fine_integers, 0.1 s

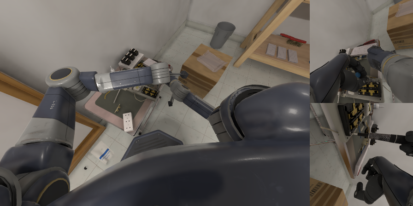R 490 -269 522, 52 -62 -59, 77 64 0, 13, tips 18 27 106, 18 67 108, 7 44 74, -10 40 66, -21 39 59. L 438 -155 604, 6 2 -100, -96 29 -5, 5, tips 12 -36 124, 23 -53 125, 6 -59 125, -10 -43 56, -22 -42 51. Camera 91 -20 1083, 42 -13 -90, -31 -95 0
49024,-26949,52204,9518,20313,-4812,1321,1756,2713,10614,1790,6690,10756,660,4376,7375,-1019,4014,6607,-2114,3891,5928,43754,-15529,60409,-18381,24737,-227,456,1208,-3644,12379,2299,-5307,12453,586,-5892,12534,-1032,-4330,5599,-2202,-4183,5081

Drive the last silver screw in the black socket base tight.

49021,-26944,52182,9515,20312,-4810,1328,1753,2719,10613,1789,6693,10752,661,4377,7385,-1024,4060,6580,-2132,3933,5903,43810,-15598,60333,-23062,20318,52,0,1583,-5198,11876,2197,-4820,12245,552,-4927,12126,-1066,-4275,5554,-2133,-4099,5142
